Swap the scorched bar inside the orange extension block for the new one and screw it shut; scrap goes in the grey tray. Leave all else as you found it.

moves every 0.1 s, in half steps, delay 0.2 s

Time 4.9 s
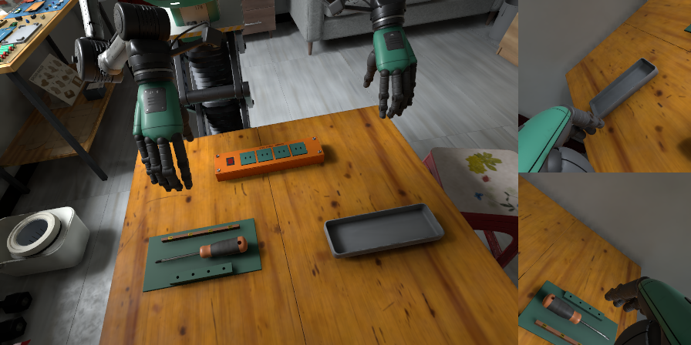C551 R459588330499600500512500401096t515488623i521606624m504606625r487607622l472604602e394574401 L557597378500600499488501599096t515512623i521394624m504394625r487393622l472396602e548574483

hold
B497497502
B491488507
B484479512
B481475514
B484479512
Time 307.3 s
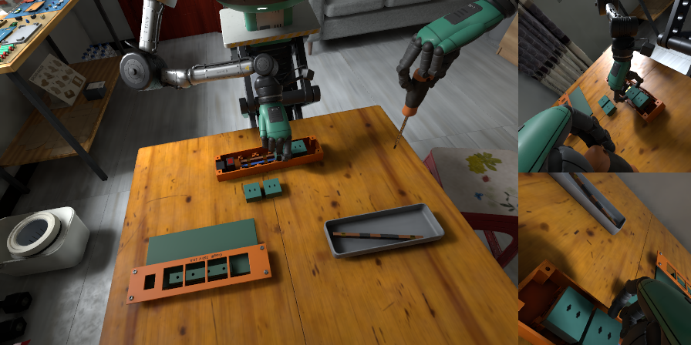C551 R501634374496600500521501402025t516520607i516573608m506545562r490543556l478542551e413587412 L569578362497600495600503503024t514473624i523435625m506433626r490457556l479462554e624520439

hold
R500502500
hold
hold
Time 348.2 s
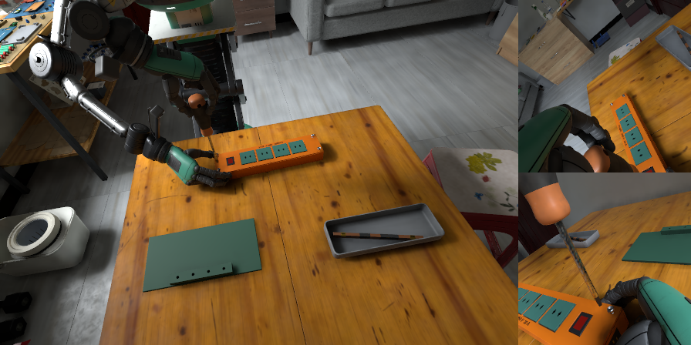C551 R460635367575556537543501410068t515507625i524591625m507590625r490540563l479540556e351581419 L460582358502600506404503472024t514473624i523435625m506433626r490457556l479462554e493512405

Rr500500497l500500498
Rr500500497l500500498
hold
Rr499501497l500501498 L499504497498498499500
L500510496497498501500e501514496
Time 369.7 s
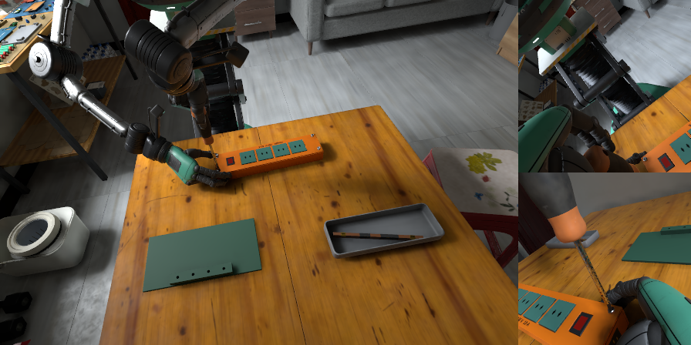C551 R460635367575556537543502410068t515507624i524592625m506590625r490543556l478542551e351581419 L461586358496600503514503401024t514473624i523435625m506433626r490457556l479462554e500532404

L501494503500468500500e535494505
L500498504500446500500
L499498504499424497500
L499498504500402500500
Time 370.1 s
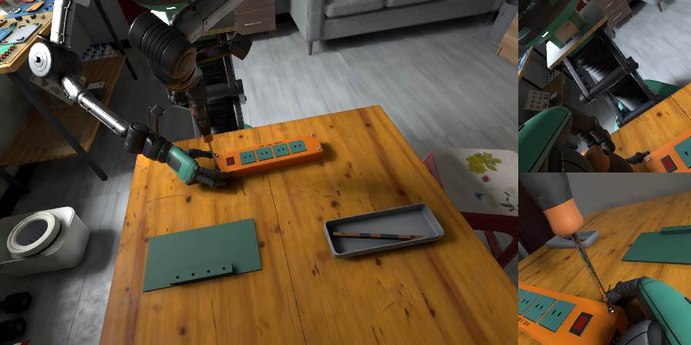C551 R460635367575556537543502410068t515507624i524592625m506590625r490543556l478542551e350581419 L461585359496600501541503409024t514473624i523435625m506433626r490457556l479462554e507531405

L498498506500388500500
L498498506499382502500e618502561
L496498505499382502500
L495498502499382502500e589478564
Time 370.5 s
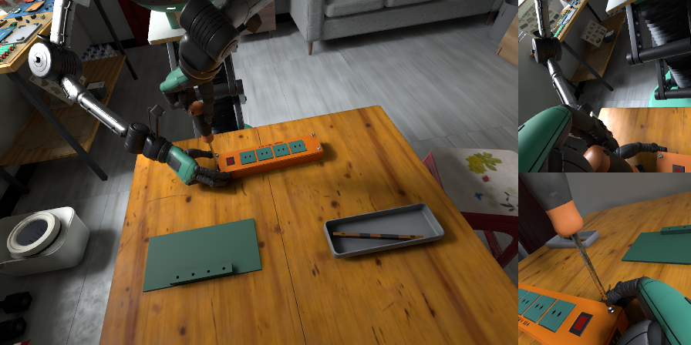C551 R460635367575556537543502410068t515507624i524591625m506590625r490543556l478542551e350581419 L461585359497600497593502463024t514473624i523435625m506433626r490457556l479462554e528533414

L493498501499386502500
L494498500499400502500
L496498500497414501500e526452528
L496498500498422499500
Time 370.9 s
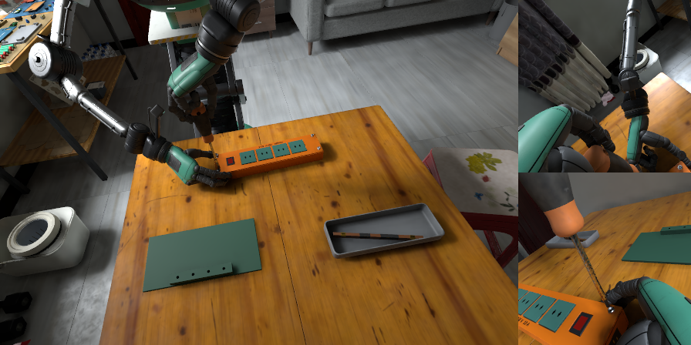C551 R460635367575556537543502410068t515507624i524592625m506590625r490543556l478542551e350581419 L460585359499600496593502537024t514473624i523435625m506433626r490457556l479462554e542527425

L496496500498424499500e500466504
L496498500500422500500
L497500497500418500500
L496498494498408499500
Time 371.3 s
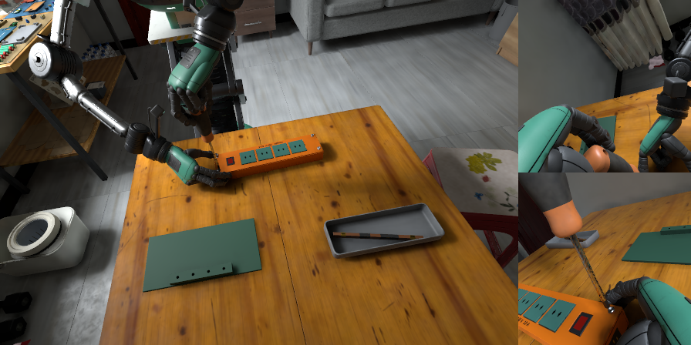C551 R460635367575556537543502410068t515507624i524592625m506590625r490543556l478542551e350581419 L459585359501600496561502579024t514473624i523435625m506433626r490457556l479462554e543520426

L496498494499398497500e453494457
L496496494499390497500
L499498493499384497500e414496440
L500498494500382496500
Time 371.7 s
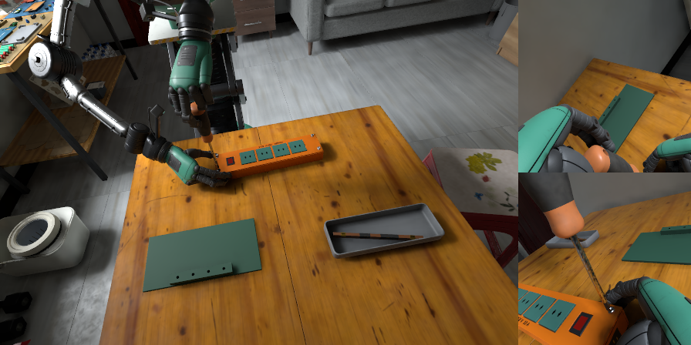C551 R460635367575556537543502410068t515507624i524592625m506590625r490543556l478542551e350581419 L458585358503600498494502600024t514473624i523435625m506433626r490457556l479462554e535519419

L502498494500382496500
Rt500529496i500484500 L501500496501382496500e400516453
L503500497501382496500e398500463
L504498500501384496500e403486474
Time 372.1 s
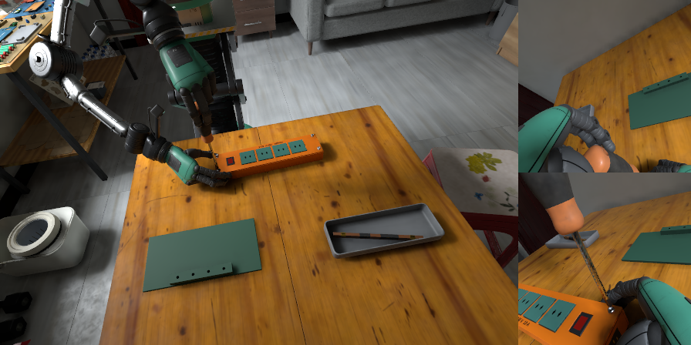C551 R460635367575556537543502410068t515507624i524592625m506590625r490543556l478542551e351581419 L459585357503600501422502563024t514473624i523435625m506433626r490457556l479462554e516521408

L504496500501390496500e408480482
L504498501503404499500e426478492
L502496501501422498500e441486496
L502496501501440498500e458494498
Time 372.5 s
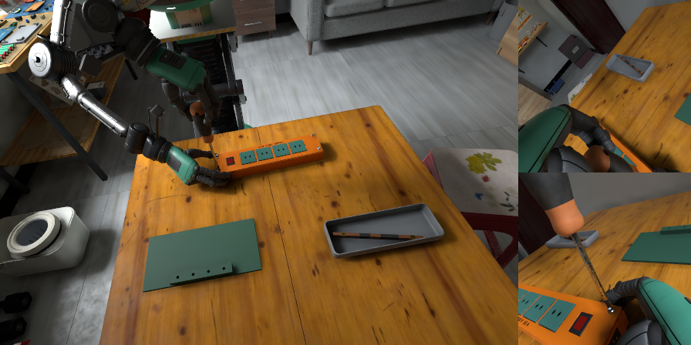C551 R460635367575556537543502410068t515507624i524592625m506590625r490543556l478542551e350581419 L460585357502600504400503495024t514473624i523435625m506433626r490457556l479462554e499518404

L502498501500458500500
L502498501500478500500
hold
hold
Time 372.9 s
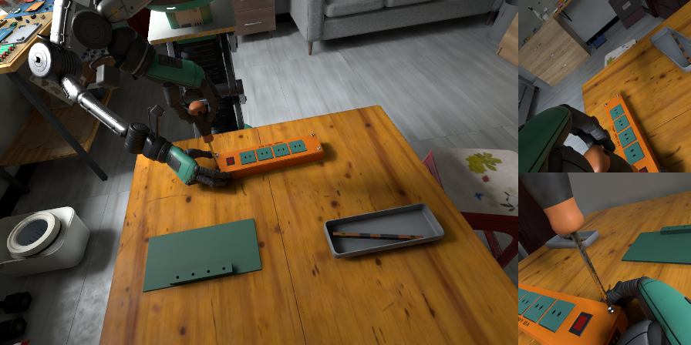C551 R460635367575556537543502410068t515507624i524591625m506590625r490543556l478542551e350581419 L460585357502600504405503470024t514473624i523435625m506433626r490457556l479462554e493518404

hold
L500504500
L499510502
L499512502499498502500
L499510502
